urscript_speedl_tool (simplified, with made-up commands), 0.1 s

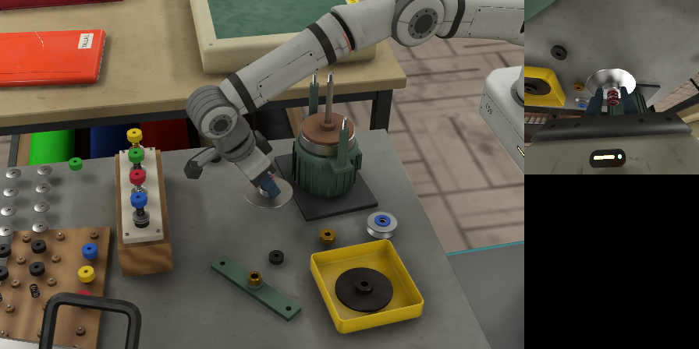R 7 927 1088, 41 88 23, -50 1 87, 32. Base. Camera 1020, 0 64 77, 100 0 0

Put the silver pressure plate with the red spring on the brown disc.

speedl(in_tool([-0.097, 0.006, -0.149, 0.05, 0.01, 0.20]), a=5)
rq_move(254)
set_base([0.000, 0.000, 0.00])
